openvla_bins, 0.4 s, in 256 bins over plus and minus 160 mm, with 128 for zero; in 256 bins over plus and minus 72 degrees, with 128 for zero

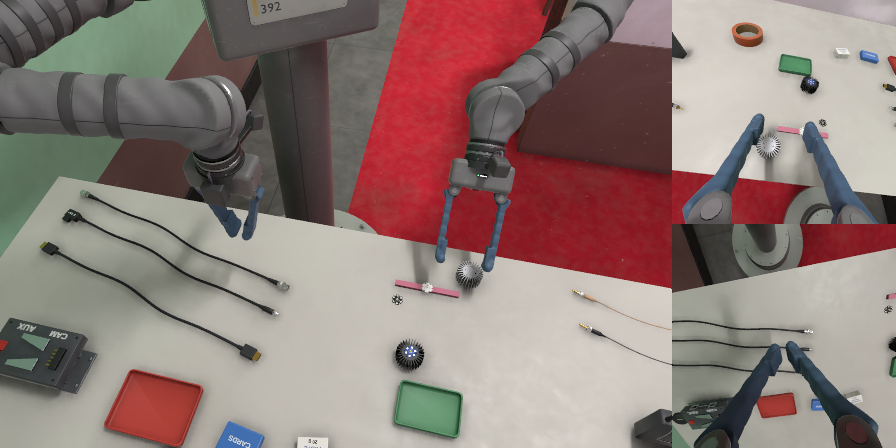R -155 6 827, 2 58 82, 97 18 -16, 8. L 218 57 859, -16 98 13, -97 -18 15, 62. Camera 820, -2 -58 -82

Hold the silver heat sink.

128 128 128 128 128 128 18 143 111 139 128 128 128 127
